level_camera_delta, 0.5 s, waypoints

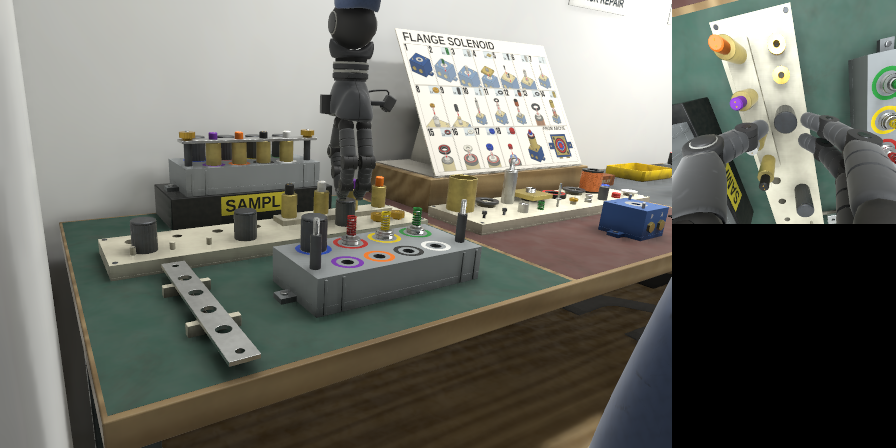R 24 173 838, 0 100 0, 28 0 -96, 40, tips 0 -32 176, 15 31 178, -15 31 178. Base. Camera 268, 1 28 96, 100 -4 0

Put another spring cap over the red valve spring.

R500523500500500500500t500500500i500500500m500500500 B500500500
